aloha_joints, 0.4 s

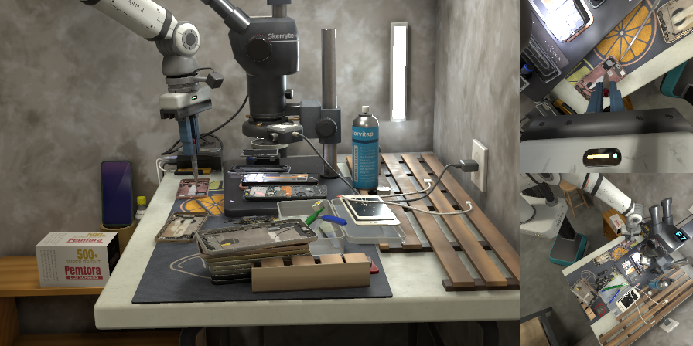R joints -91 63 59 -3 56 79, 57 717 99, 4 4 -100, 23 -97 -3, 10. Torso joints 508. Camera 1230 -196 450, -70 66 -27, 69 72 -4
[-1.588, 1.095, 1.032, -0.048, 0.972, 1.384, 0.09, 0.508]

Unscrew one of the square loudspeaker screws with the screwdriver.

[-1.588, 1.096, 1.037, -0.052, 0.965, 0.483, 0.01, 0.508]
